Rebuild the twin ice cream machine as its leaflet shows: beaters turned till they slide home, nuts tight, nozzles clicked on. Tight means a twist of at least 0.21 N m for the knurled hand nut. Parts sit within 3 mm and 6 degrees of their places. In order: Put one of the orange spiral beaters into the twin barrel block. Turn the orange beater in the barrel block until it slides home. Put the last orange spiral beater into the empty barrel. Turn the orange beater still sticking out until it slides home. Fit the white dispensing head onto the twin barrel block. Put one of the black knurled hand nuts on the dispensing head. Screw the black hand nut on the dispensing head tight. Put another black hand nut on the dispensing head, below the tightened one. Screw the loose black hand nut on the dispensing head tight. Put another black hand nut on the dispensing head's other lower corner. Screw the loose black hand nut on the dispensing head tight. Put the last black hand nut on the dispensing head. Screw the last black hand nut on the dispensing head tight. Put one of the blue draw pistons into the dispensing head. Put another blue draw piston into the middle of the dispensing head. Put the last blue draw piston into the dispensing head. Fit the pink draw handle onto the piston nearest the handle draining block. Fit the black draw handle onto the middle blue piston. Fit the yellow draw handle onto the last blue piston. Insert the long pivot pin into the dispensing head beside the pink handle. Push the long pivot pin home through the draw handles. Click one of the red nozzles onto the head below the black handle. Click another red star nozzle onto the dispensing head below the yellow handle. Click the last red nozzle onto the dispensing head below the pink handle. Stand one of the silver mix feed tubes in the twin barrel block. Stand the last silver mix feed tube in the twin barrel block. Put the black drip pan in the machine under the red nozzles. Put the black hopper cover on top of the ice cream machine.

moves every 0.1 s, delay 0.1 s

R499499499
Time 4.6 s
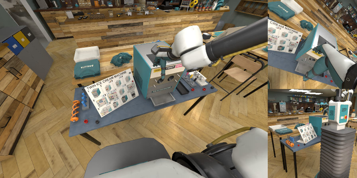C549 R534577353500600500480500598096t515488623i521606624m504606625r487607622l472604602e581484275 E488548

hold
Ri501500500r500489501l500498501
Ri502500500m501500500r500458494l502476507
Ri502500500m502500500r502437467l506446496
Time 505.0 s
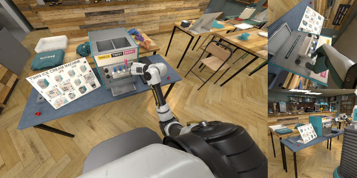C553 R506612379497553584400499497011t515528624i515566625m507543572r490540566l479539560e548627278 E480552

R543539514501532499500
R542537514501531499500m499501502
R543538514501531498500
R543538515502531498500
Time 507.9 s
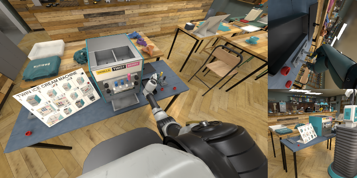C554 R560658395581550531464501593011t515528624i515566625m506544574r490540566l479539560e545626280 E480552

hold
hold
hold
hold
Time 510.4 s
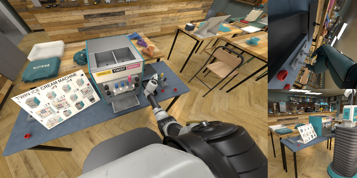C553 R564660396581550530465500594014t515526624i515567625m506544575r490540566l479539560e547625282 E480552

R520511504
R518509503
R514507503
R512505503
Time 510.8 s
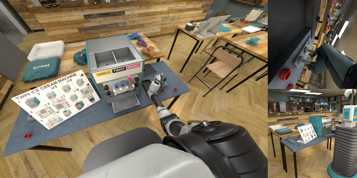C554 R571664398582550529467500594014t515526624i515567625m506544575r490540566l479539560e550624285 E480552

R509504503
R507502502
R503501500
hold
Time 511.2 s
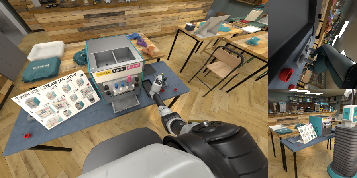C554 R574666399581550529467500594014t515526624i515567625m506544575r490540566l479539560e551623286 E480552

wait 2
Rt500505500i500495500
hold
Rt500505500i500495500
Rt500504500i500495500
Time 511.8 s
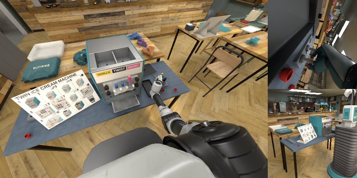C553 R574666399581550529467500594008t515530624i516563626m506544575r490540566l479539560e551623286 E480552

Rt500504500i500495500
Rt500504500i501495500
Rt500504500i501494500
Rt500502499i500497499
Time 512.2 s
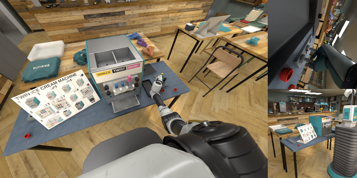C553 R574666399581550529467500594002t515534625i516559626m506544575r490540566l479539560e551623286 E480552

Rt501507498i501492497m500500498r500500498l500501499
Rt501513495i502488494m501500497r500500497l500500497
Rt501515495i502487495l501500497
Ri502487495m500500497r500500497l501500497
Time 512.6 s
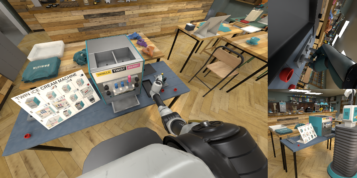C554 R574666399581550529467500594001t515535624i516557625m506544572r490540564l479539558e551623286 E480552

Rm500500497r500500497l501501497
Rm500500497
Rm500500497r500500497l500500498
Rm500500497l500500498
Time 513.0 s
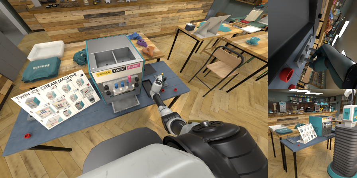C554 R574666399581550529467500594000t515535624i516557625m507544568r490540560l479540554e551623286 E480552

hold
R500497499m500500497r500501498l500501498
hold
hold
Rm500501498r500501498l500501499
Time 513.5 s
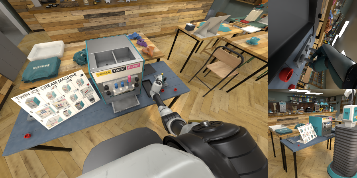C554 R574666399581550529467500594001t515535624i516557625m507545564r490541557l478541551e551623286 E480552

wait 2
R500493499m500500499r499502499
R499487499
R499479499
R498471499499498498500
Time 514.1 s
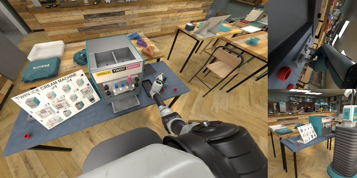C554 R574663399581550529466500594001t515535624i516557625m507545563r490543556l478542551e552623285 E480552

R497459501496492496500
R495448502494485493500
R494441503492481492500
R493439503491479491500
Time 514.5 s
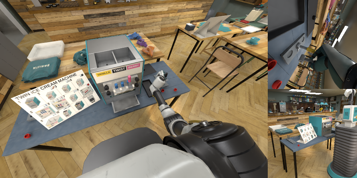C554 R573647400580547537454508589001t515535624i516557625m507545563r490543556l478542551e557623283 E480552

R492438504490478491500
R492441503491479491500
R494450502492482492500
R496463501494487494500
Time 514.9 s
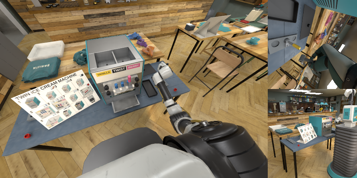C553 R570624403572543554433524570001t515535624i516557625m507545563r490543556l478542551e565618288 E480552

R497479501497493497500
R498490500499497499500
hold
hold
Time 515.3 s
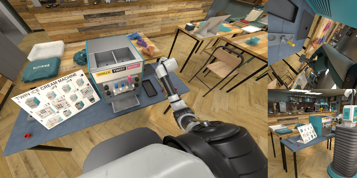C554 R569617403569543559428530562001t515535624i516557625m507545563r490543556l478542551e567616290 E480552

hold
Rt502514495
hold
B495504500
